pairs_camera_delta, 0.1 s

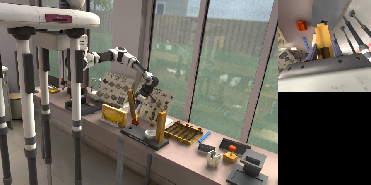R -33 108 1487, -50 79 35, -19 29 -94, 43. Base. Camera 733, 8 -95 -31

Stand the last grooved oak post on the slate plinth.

position x=-6 y=+21 z=-2 rotation rx=+1.2 ry=+11.7 rz=+10.6 grip=-12
